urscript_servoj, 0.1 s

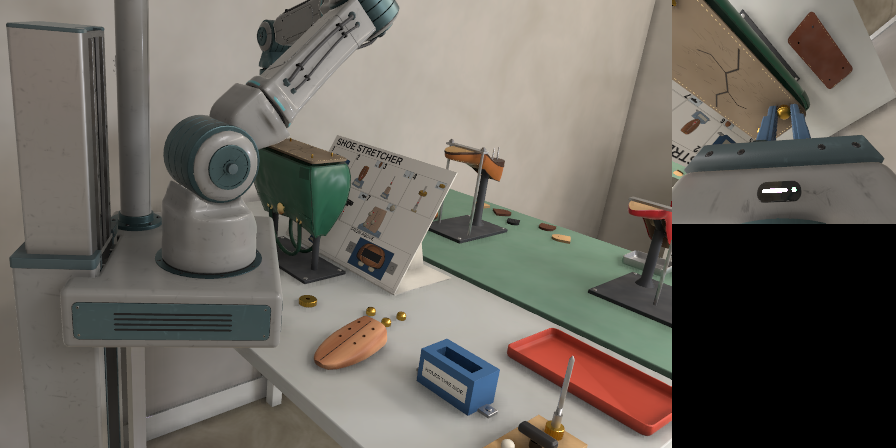R joints -29 50 76 99 -51 74 34, 172 497 287, 1 1 -100, -99 11 -1, 19. Torso joints 555. Base. Camera 104 -886 555, 16 93 -32, 99 -14 9
servoj([-0.5084, 0.8725, 1.3341, 1.7214, -0.8940, 1.2898, 0.5885])
rq_move(212)
set_torso([0.555])
set_base([0.000, 0.000, 0.0000])

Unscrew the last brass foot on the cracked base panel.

servoj([-0.4898, 0.9548, 1.4254, 1.7217, -0.9821, 1.3648, 0.1141])
rq_move(255)
set_torso([0.554])
set_base([0.000, 0.000, -0.0002])
